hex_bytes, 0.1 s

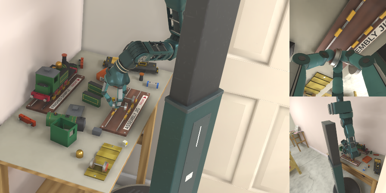R 0 927 1427, 4 100 -8, 98 -6 -18, 7, tips 0 -16 152, 8 5 152, -9 5 152. Base. Camera 1013, 7 52 85, 99 -12 0

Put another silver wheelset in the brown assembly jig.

8F9802804819810849FFF800800800800800800800800800800800800
